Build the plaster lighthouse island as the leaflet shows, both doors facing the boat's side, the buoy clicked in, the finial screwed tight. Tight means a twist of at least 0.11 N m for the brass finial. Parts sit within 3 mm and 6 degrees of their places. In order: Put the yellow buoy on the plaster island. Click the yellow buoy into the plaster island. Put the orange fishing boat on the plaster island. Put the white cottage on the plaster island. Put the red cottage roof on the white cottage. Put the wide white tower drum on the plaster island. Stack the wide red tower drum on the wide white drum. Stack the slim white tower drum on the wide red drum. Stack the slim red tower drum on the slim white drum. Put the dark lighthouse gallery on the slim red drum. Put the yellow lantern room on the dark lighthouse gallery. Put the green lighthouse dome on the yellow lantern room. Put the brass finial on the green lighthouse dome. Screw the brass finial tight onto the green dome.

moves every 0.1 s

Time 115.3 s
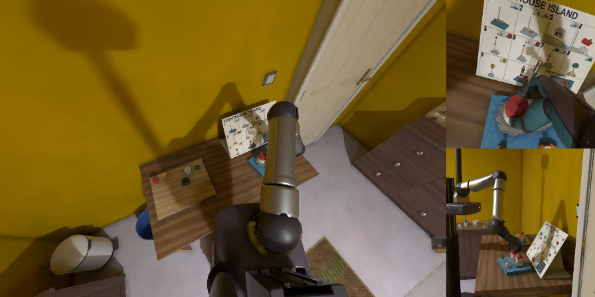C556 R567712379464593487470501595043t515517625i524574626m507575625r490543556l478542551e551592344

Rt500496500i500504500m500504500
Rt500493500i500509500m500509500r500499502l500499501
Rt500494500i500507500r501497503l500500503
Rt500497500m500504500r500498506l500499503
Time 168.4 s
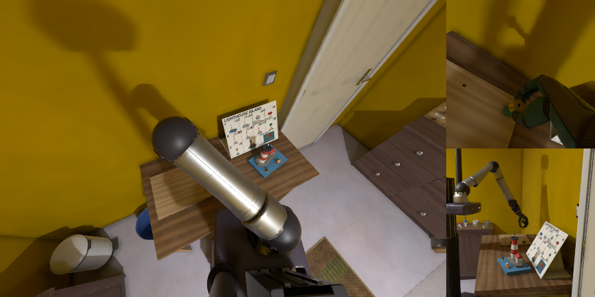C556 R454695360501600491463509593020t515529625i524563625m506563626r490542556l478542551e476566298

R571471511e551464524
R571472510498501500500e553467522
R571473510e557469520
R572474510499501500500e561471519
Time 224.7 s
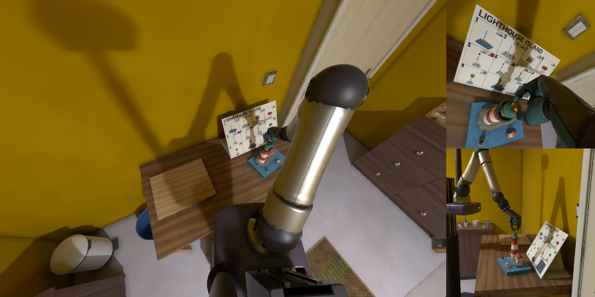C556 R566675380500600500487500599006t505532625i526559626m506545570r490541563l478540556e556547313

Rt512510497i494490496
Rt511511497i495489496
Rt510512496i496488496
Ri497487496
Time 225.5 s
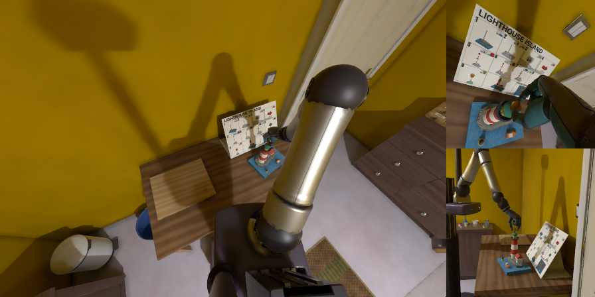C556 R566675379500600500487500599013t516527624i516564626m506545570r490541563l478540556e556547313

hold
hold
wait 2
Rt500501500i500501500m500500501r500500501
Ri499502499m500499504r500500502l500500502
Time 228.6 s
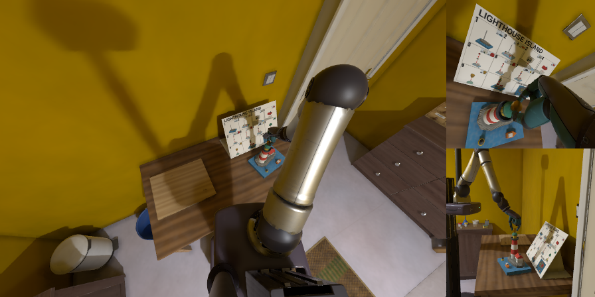C556 R566675379500600500487500599011t515528624i516563626m507545562r490543556l478541551e556547313

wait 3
Rt501513497i502487497
Rt501503499i501497499m500500501r500500501l500500501
Rt500495500i500505500m500500502r500499502l500499502
R500500499t497495500i502504500m500500503r500499503
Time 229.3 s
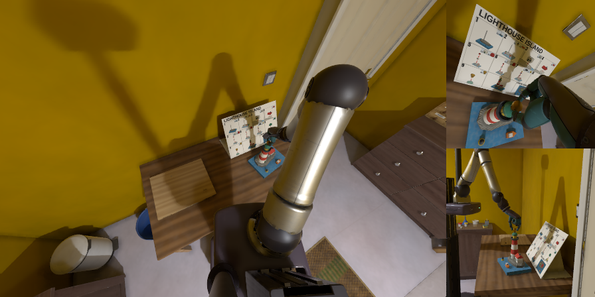C556 R566675379500600500487500599011t515528624i516564626m507545563r490543556l478541552e555547313

Rt492498500i508502500m500500503l501499502
Rt487503500i512497500r500500502l501500502
Rt487507500i513493500m500500502
Rt492508500i507492500r500500501
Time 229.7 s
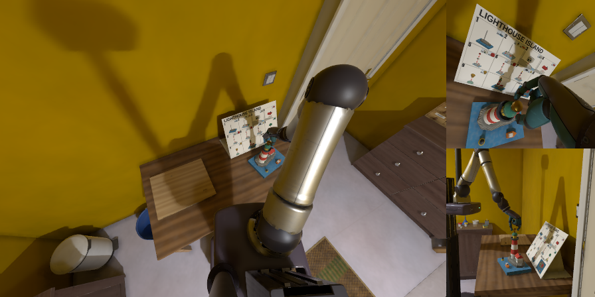C556 R566676379500600500487500599014t505526624i526565626m507545566r490542560l479540554e555547313

Rt501509500i500491499r500500501l500500501
Rt508512499i494488497m500500501
Rt510512498i493488496
Rt510507500i494491497
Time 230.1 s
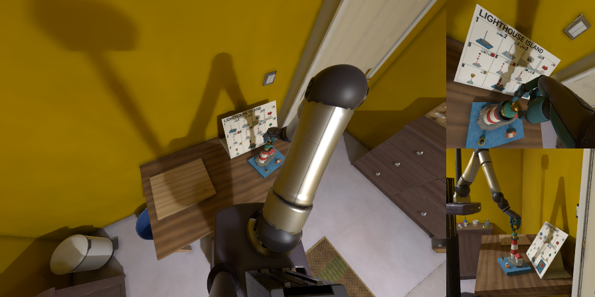C556 R566676379500600500487500599001t502535624i528557626m507545568r490542561l478540555e555547313

Rt511506499m500500501r500500501
Ri494491496l501500501
Rt511508498i494491496
Rt512509497i494490495
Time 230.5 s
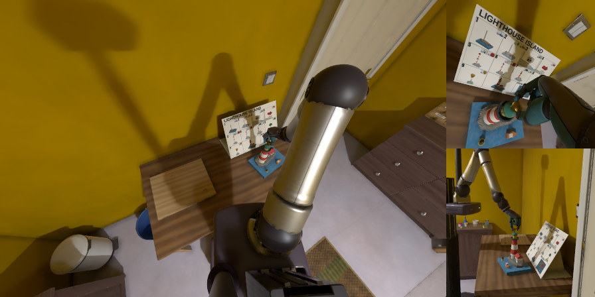C556 R566675379500600500487500599006t506532625i524560626m507545569r490542562l479540556e555547313

Rt511510496i494489495
Rt511512496i495488496
Rt509513496i496487496
Rt508514496i499487496
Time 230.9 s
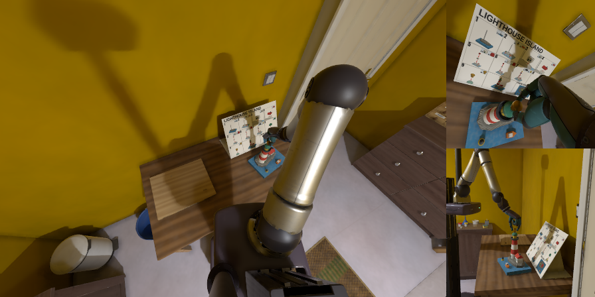C556 R566676379500600500487500599010t514529625i516563626m507545569r490542562l479540556e555547313

Rt503498500i499501500
Rt501495500i500504500
Rt499495500
Rt494498500i504502500
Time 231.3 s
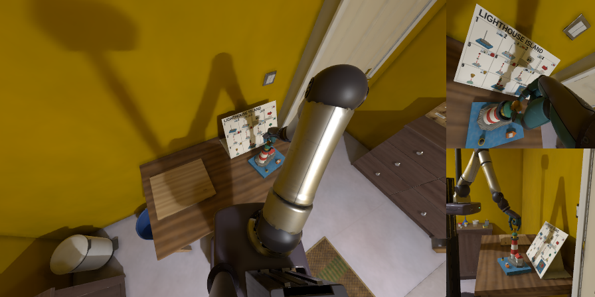C556 R566676379500600500487500599016t517525625i515566626m507545569r490542562l479540556e555547313

Rt488502500i511499500
Rt484506500i514495500
Rt488508499i511493499
Rt497509499i504492499
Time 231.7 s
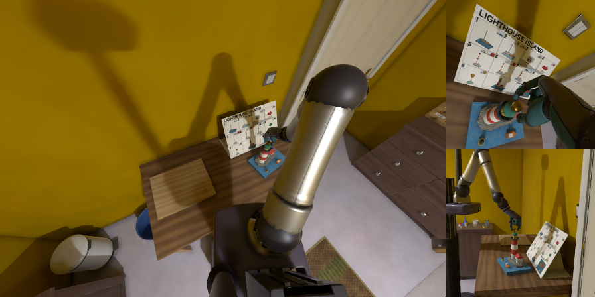C556 R566676379500600500487500599010t500529625i530562626m507545569r490542562l479540556e555547313

Rt506511499i497489498
Rt510512499i493487497
Rt511507500i494490497
Ri494491497
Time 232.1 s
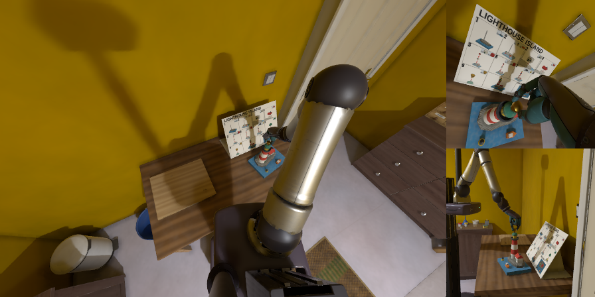C556 R566675379500600500487500599001t503535624i528557626m507545569r490542562l479540556e555547313

Rt510506499i494491496
Rt511507498i494491496
Rt511508497i493491496
Rt512510497
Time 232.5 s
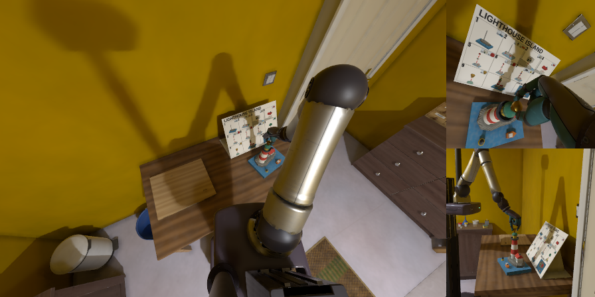C556 R566675379500600500487500599007t507531625i524561626m507545569r490542562l479540556e555547313

Rt511511496i494489495
Rt510512496i496488496
Rt508513496
Rt502499500i498500500
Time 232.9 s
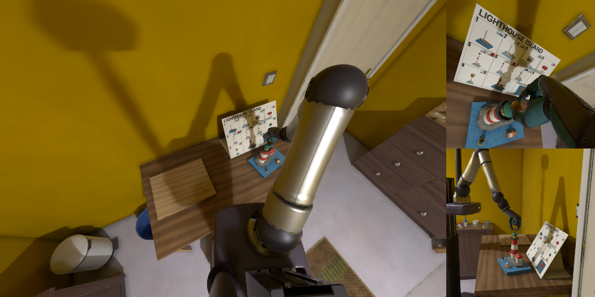C556 R566676379500600500487500599010t516529625i516563626m507545569r490542562l479540556e555547313

Rt501496500i499503500
Rt501495500i499504500
Rt497497500i502503500
Rt490500500i509500500
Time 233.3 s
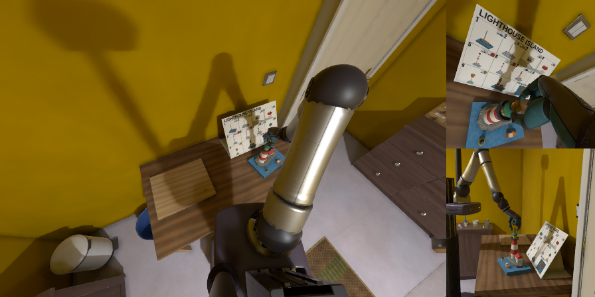C556 R566676379500600500487500599017t516524625i515567626m507545569r490542562l479540556e555547313

Rt485504500i514496500
Rt486507499i514493499
Rt493509499i507492499
Rt502510499i499490498
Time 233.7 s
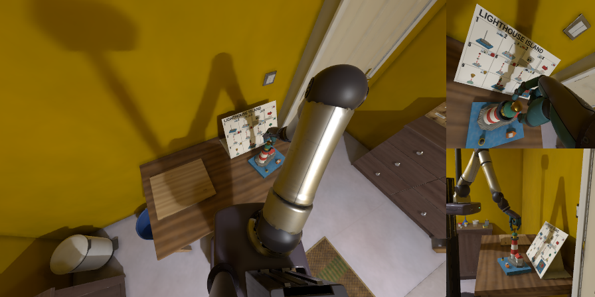C556 R566676379500600500487500599007t500531624i531560625m507545569r490542562l479540556e555547313

Rt508512499i493488497
Rt510511499i493488497
Rt510507500i494491497
Rt511507499
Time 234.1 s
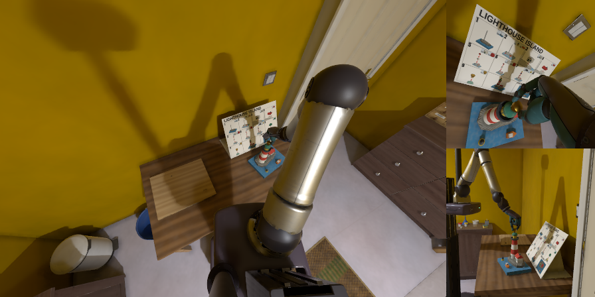C556 R566675379500600500487500599001t502535624i528557626m507545569r490542562l479540556e556547313

Rt512507498i494492496
Rt512508498i493491496
Rt512509497i493491496
Rt512510497i494489496
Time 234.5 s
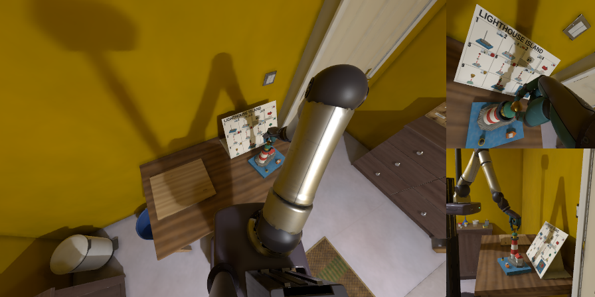C556 R566675379500600500487500599007t507531625i523561626m507545569r490542562l479540556e556547313

Rt511512496i495488496
Rt509513496
Rt507514496
Rt502498500i499502500
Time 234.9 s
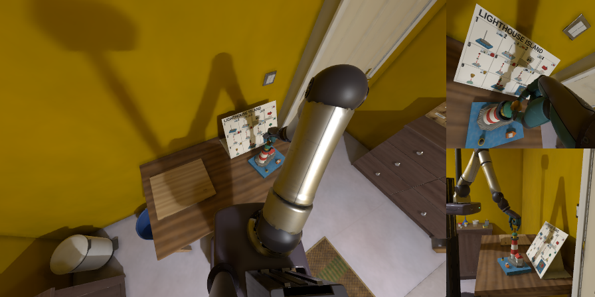C556 R566675379500600500487500599010t516529625i516563626m507545569r490542562l479540556e555547313

Rt501495500i499505500
Rt499495500i500504500
Rt493498500i506502500
Rt486503500i512498500
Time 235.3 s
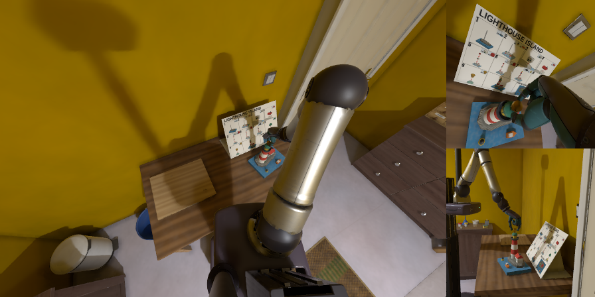C556 R566676379500600500487500599017t515524625i517567626m507545569r490542562l479540556e555547313

Rt484507500i514494500
Rt490508499i510492499
Rt499509499i502491498
Rt507511499i495489497
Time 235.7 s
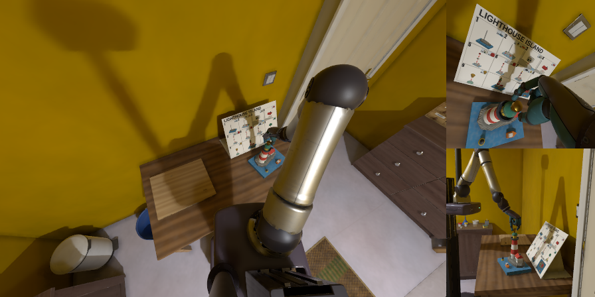C556 R566676379500600500487500599005t500532624i531559625m507545569r490542562l479540556e555547313

Rt510512499i493488497
Rt510507500i494491498
Ri495491497
Rt511507498i495491496
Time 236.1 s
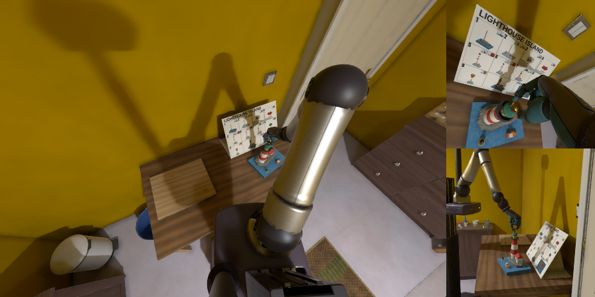C556 R566675379500600500487500599003t504534625i527558626m507545569r490542562l479540556e555547313

Rt511508498i494491496
Rt512509497i493491496
Rt512510497i493490496
Rt511511496i494489496
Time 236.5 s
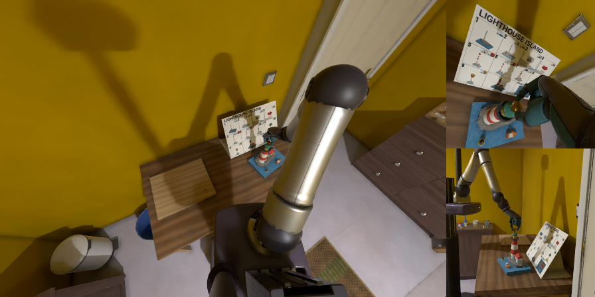C556 R566675379500600500487500599009t510530625i521562626m507545569r490542562l479540556e556547313

Rt509513496
Rt508514496
Rt503499500i499501500
Rt502496500i499504500
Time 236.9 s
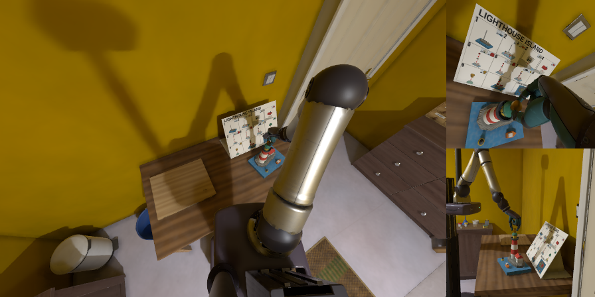C556 R566676379500600500487500599011t516528625i516563626m507545569r490542562l479540556e555547313

Rt500495500i499504500
Rt495497499i503503499
Rt489501500i510499500
Rt485505500i514495500
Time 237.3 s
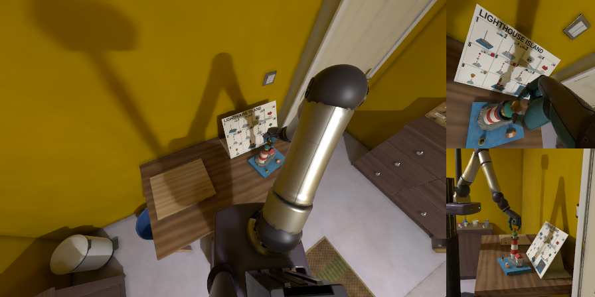C556 R566676379500600500487500599017t514524624i517567626m507545569r490542562l479540556e555547313

Rt487508500i513493500
Rt495509499i505492499
Rt503511499i497490498
Rt509512499i493487497
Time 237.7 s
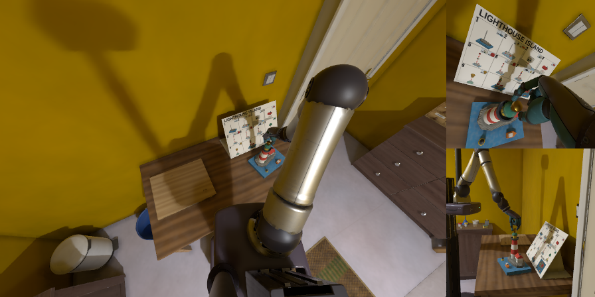C556 R566676379500600500487500599002t501534624i530558625m507545569r490542562l479540556e555547313

Rt511507500i494490498
hold
Rt511507498i494491496
Rt511507498i494491496
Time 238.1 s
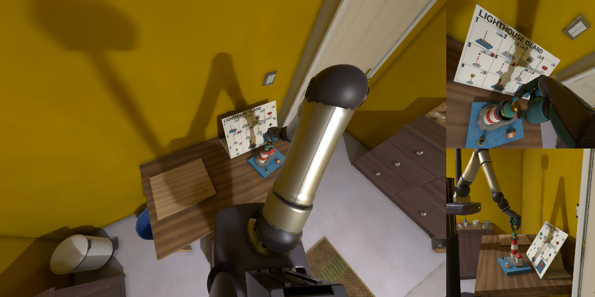C556 R566675379500600500487500599003t504533625i527558626m507545569r490542562l479540556e555547313

Rt512508497i493491495
Rt512510497i493490495
Rt512511497i494489496
Rt510512496i495488496
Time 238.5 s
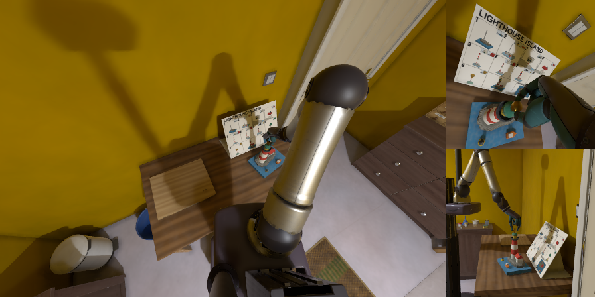C556 R566676379500600500487500599009t510530625i520562626m507545569r490542562l479540556e555547313

Rt509513496
Rt503500500i498500500
Rt501497500i499503500
Rt501495500i500504500
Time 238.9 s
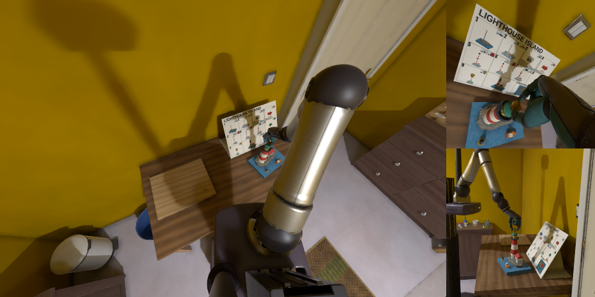C556 R566676379500600500487500599012t516528625i515564626m507545569r490542562l479540556e555547313

Rt498496499i501503499
Rt491499500i507501500
Rt486504500i513497500
Rt485507500i514493500
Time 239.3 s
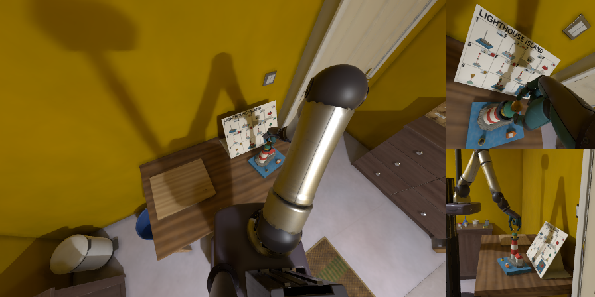C556 R566676379500600500487500599016t508525625i522566626m507545569r490542562l479540556e555547313

Rt491508500i508492500
Rt500510500i500491499
Rt508512499i495488497
Rt510512498i493487496
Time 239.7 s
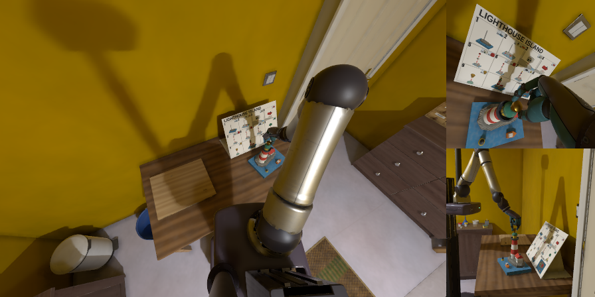C556 R566676379500600500487500599001t502535625i529557626m507545569r490542562l479540556e555547313

Rt510507499i494491497
Rt510506499
Rt511507498i494491496
Rt512508498i494491496
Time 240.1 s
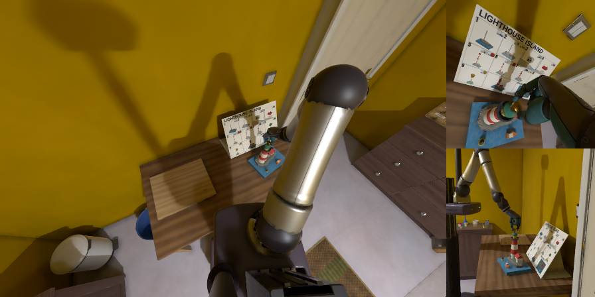C556 R566676379500600500487500599004t504533625i526559626m507545569r490542562l479540556e556547313

Rt512509497i494490496
Rt512510497i494490496
Rt511512496i495489495
Rt510513496i496488496
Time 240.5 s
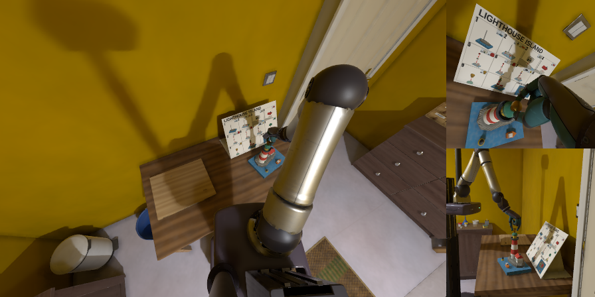C556 R566676379500600500487500599010t512529625i518563626m507545569r490542562l479540556e555547313

hold
Rt502498500i498501500
Rt501495500i499504500
Rt500495500
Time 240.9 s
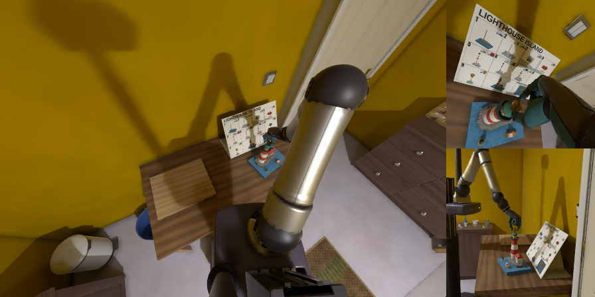C556 R566676379500600500487500599013t516527625i515565626m507545569r490542562l479540556e555547313

Rt495497500i505502500
Rt488502500i511499500
Rt484506500i514495500
Rt488508499i511493499
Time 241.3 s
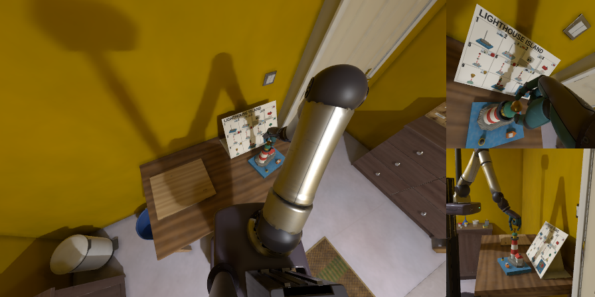C556 R566676379500600500487500599014t505526625i526565626m507545569r490542562l479540556e555547313

Rt497509499i504491499
Rt505511499i497489498
Rt509512499i493487497
Rt511507500i494490497
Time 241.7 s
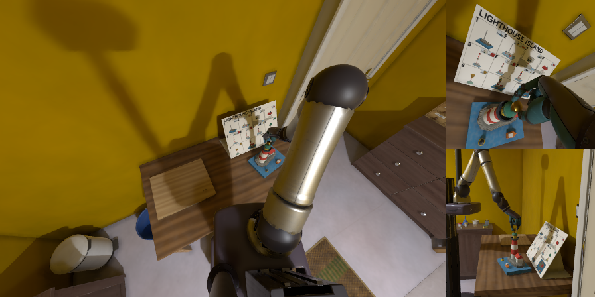C556 R566676379500600500487500599001t502535624i529557626m507545569r490542562l479540556e555547313

Ri494491497
Rt511507498
Rt511508498i494491496
Rt511509497i493491495
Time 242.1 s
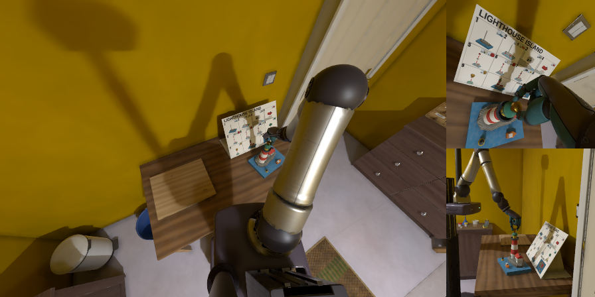C556 R566675379500600500487500599004t505533625i527559626m507545569r490542562l479540556e555547313

Rt512510497i493490495
Rt511511496i494489495
Rt510512496i496488496
Rt508513496
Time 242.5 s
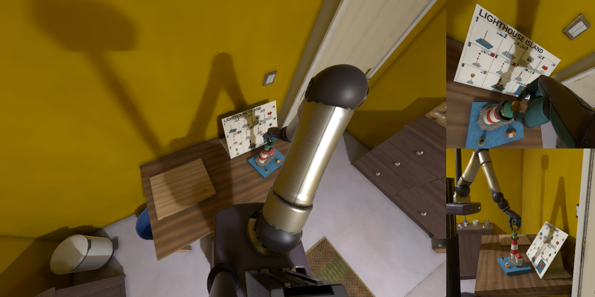C556 R566676379500600500487500599010t514529625i517563626m507545569r490542562l479540556e555547313

Rt503499500i498500500
Rt501496500i499503500
Rt501495500i500504500
Rt497497500i502503500
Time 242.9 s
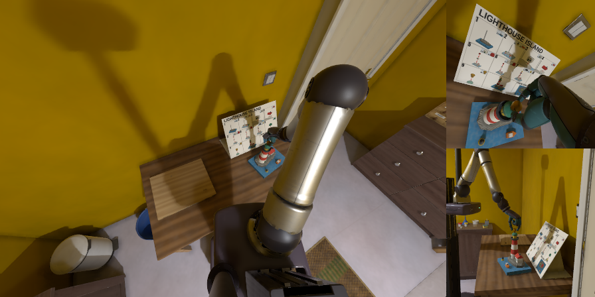C556 R566676379500600500487500599015t517526625i515566626m507545569r490542562l479540556e555547313

Rt490500500i509500500
Rt485505500i514496500
Rt485507500i513493500
Rt493508499i507492499
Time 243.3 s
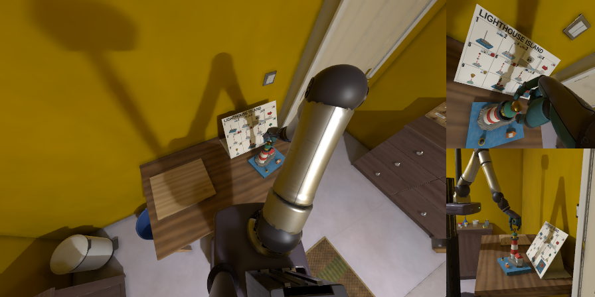C556 R566676379500600500487500599011t502528625i529563626m507545569r490542562l479540556e555547313

Rt502510499i498490498
Rt509512499i494488497
Rt510511499i493488497
Rt510507499i494491497
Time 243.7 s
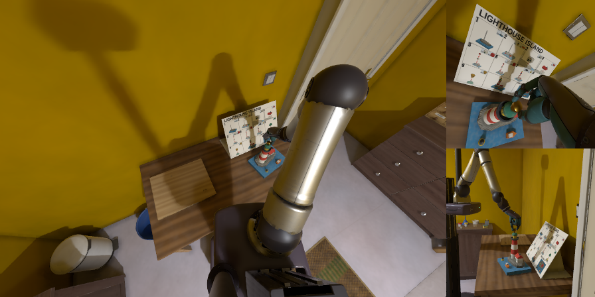C556 R566675379500600500487500599001t502535625i529557626m507545569r490542562l479540556e555547313

Rt510507499
Rt511507498i494491496
Rt512508498i494491496
Rt512509497i493491496
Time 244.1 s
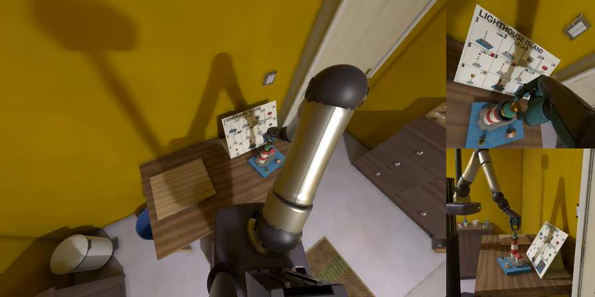C556 R566675379500600500487500599006t506532625i525560626m507545569r490542562l479540556e556547313

Rt512510497i494490496
Rt511512496i495488496
Rt509513496
hold
